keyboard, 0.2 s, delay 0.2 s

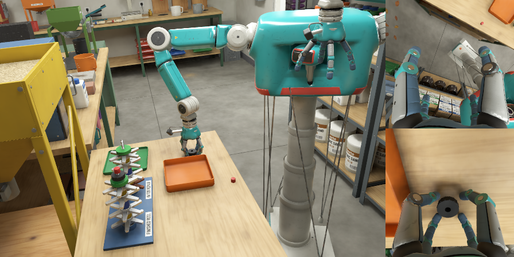R -60 733 1215, -1 100 0, 60 1 80, 52, tips 0 -33 123, 32 0 123, 0 33 123, -33 0 123. L 350 292 893, 0 100 0, -98 0 17, 126, tips 0 73 123, 73 0 123, 0 -73 123, -73 0 123. Base. Camera 1597, -4 46 89, 100 8 0

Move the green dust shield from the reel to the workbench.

R> r13 s1
